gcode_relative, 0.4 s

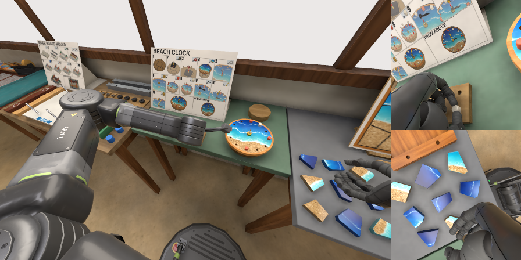R 435 -271 899, 71 34 -61, -55 -26 -79, 20, tips 15 30 125, 21 65 125, 4 65 125, -13 65 121, -27 67 109. L 471 177 793, 4 2 -100, -90 -43 -4, 2, tips 18 -34 106, 19 -58 108, 7 -44 66, -10 -40 59, -21 -40 53. Base. Camera 158 31 1253, 59 29 -75, 37 -93 -7

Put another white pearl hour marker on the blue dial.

T1 G91 G1 X0.0 Y0.0 Z0.0 A0.0 B0.0 C0.0 S20.6
T2 G91 G1 X-0.5 Y0.1 Z2.0 A0.0 B0.0 C0.0 S0.0
T2 M100 (middle) 0.0 0.0 -1.9
T2 M100 (ring) -0.9 -1.6 -1.2
T2 M100 (little) -0.6 -1.7 -1.7
